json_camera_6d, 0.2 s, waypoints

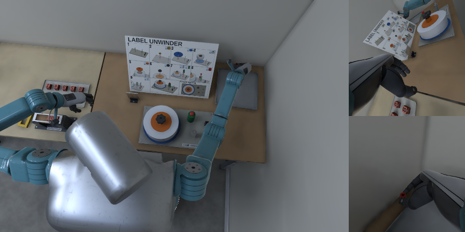R 344 -277 1195, -17 -38 91, 97 -23 8, 6, tips 15 31 124, 16 60 125, 7 44 71. L -413 -42 1011, -1 31 95, -81 56 -19, 43, tips 15 -18 124, 21 -76 126, 4 -75 126. Base. Camera 1077, 0 -32 -95
{"right": {"position": [0.344, -0.277, 1.195], "rotation": [-0.179, -0.895, -0.410, 0.969, -0.231, 0.082], "gripper": 0.006, "thumb": [0.015, 0.031, 0.124], "index": [0.016, 0.060, 0.125], "middle": [0.007, 0.044, 0.071]}, "left": {"position": [-0.413, -0.042, 1.011], "rotation": [0.591, 0.767, -0.249, -0.806, 0.559, -0.193], "gripper": 0.043, "thumb": [0.015, -0.018, 0.124], "index": [0.021, -0.076, 0.126], "middle": [0.004, -0.075, 0.126]}, "base": [0.000, 0.000, 0.000]}

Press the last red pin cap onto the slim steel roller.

{"right": {"position": [0.343, -0.273, 1.190], "rotation": [-0.179, -0.894, -0.410, 0.969, -0.233, 0.083], "gripper": 0.000, "thumb": [0.015, 0.035, 0.123], "index": [0.017, 0.056, 0.124], "middle": [0.007, 0.044, 0.068]}, "left": {"position": [-0.413, -0.042, 1.011], "rotation": [0.591, 0.767, -0.249, -0.806, 0.559, -0.193], "gripper": 0.042, "thumb": [0.015, -0.018, 0.124], "index": [0.021, -0.075, 0.126], "middle": [0.004, -0.076, 0.126]}, "base": [0.000, 0.000, 0.000]}
